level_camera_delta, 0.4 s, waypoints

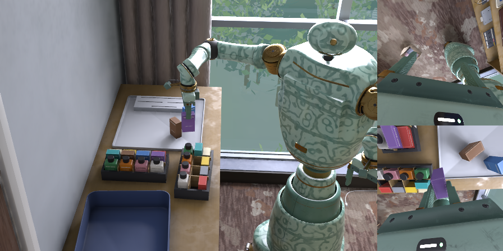R -4 1149 1741, 0 100 0, -11 0 99, 30. L 590 1135 1247, 0 100 0, -66 0 76, 110. Base. Camera 1352, 0 57 82, 100 0 0

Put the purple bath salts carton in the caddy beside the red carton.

R507499428500449499497 L500500500 B500500500
